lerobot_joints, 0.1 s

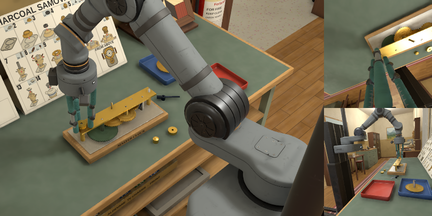R joints -9 -1 44 98 -11 44 -18, 605 96 100, 0 0 -100, 28 -96 0, 35. Torso joints 781. Base. Camera -181 618 1017, 50 -54 -67, -70 -71 5
{"j1.pos": -9.4, "j2.pos": -0.8, "j3.pos": 44.5, "j4.pos": 98.0, "j5.pos": -11.2, "j6.pos": 43.6, "j7.pos": -17.6, "grip.pos": 27, "t1.pos": 780.7, "forward.pos": 0.0, "left.pos": 0.0, "turn_left.pos": 0.0}

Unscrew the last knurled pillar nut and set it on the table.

{"j1.pos": -13.3, "j2.pos": 4.6, "j3.pos": 44.5, "j4.pos": 98.0, "j5.pos": -11.2, "j6.pos": 43.6, "j7.pos": 10.4, "grip.pos": 27, "t1.pos": 780.7, "forward.pos": 0.0, "left.pos": 0.1, "turn_left.pos": 0.0}
